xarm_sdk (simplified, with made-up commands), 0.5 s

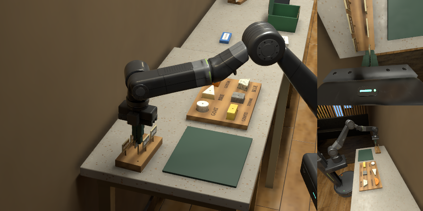R 737 -10 111, -1 -4 -100, -92 38 0, 3. Base. Camera 717 1394 991, -3 -88 -48, -100 1 3
arm.set_servo_cartesian([737.3, -10.0, 110.5, 180.0, -2.2, -112.5])
arm.set_gripper_position(22)
base.move(0.0, 0.0, 0.0)

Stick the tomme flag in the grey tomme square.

arm.set_servo_cartesian([681.3, -73.9, 174.0, 180.0, -1.5, -111.9])
arm.set_gripper_position(0)
base.move(0.0, -0.1, 0.0)
